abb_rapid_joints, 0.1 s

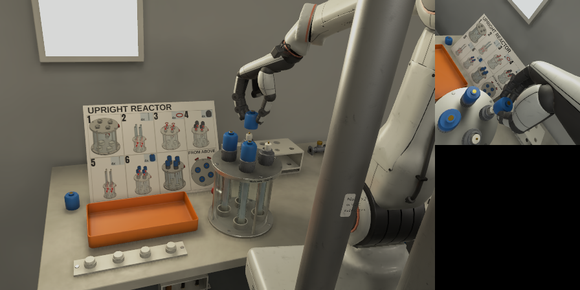R joints -3 -14 122 15 51 -63, 508 117 304, 0 0 -100, 80 60 0, 29, tips 21 40 176, 34 90 178, 8 90 178, -14 61 80, -31 60 72. Torso joints 494. Base. Camera -405 374 642, 89 -16 -42, -15 -99 7
MoveAbsJ [-3.2,-13.9,122.1,15.4,50.8,-63.2], vmax, fine, tool0;
g_MoveTo 28.8;
Set_thumb [20.7,39.9,176.1];
Set_index [34.2,89.9,177.9];
Set_middle [8.3,90.1,177.6];
Set_ring [-14.1,61.3,79.6];
Set_little [-31.4,59.7,72.0];
Set_torso [493.9];
Set_base [0.0,0.0,0.0];

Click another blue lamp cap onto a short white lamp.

MoveAbsJ [-3.3,-14.5,123.2,16.4,50.0,-63.6], vmax, fine, tool0;
g_MoveTo 14.4;
Set_thumb [26.5,81.5,160.2];
Set_index [30.4,69.1,170.5];
Set_middle [8.2,70.5,169.1];
Set_ring [-14.3,61.7,79.4];
Set_little [-30.8,59.6,72.3];
